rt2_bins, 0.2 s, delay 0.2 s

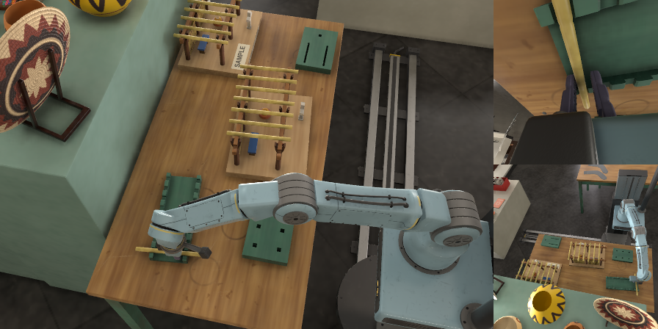R 744 146 30, 0 0 -100, 10 -99 0, 21. Base. Camera 453 585 1294, 11 -52 -85, -98 -19 0

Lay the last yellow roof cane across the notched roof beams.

0 128 128 128 128 128 128 255 128 128 128
